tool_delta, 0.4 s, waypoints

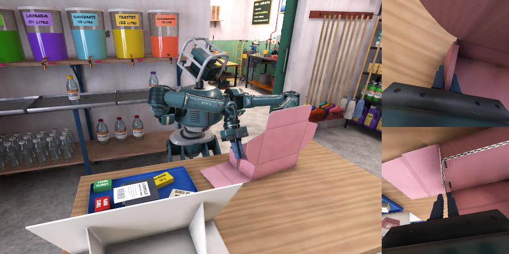R 207 496 829, 21 88 -43, 90 0 43, 10. L 460 553 912, 18 90 -40, -90 -1 -44, 10. Base. Camera 1429, 0 40 92, 100 0 0

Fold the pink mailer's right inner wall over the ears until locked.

R501414488499531498492 L500500501500503499496 B500500500
